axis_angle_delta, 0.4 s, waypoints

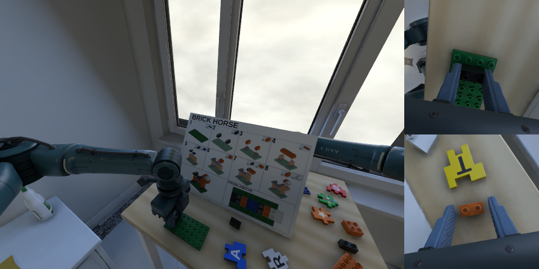R 620 -229 20, 36 35 -87, 71 -71 0, 46. L 361 97 26, -2 1 -100, 90 -43 -2, 30. Base. Camera 120 4 447, 88 4 -48, 4 -100 0

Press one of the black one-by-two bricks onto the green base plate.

right position: 0.0 0.0 0.0
left position: 0.0 0.0 0.0; rotation: -0.40 0.84 -0.37 0.1; gripper: 4.0
base: 0.0 0.0 0.0
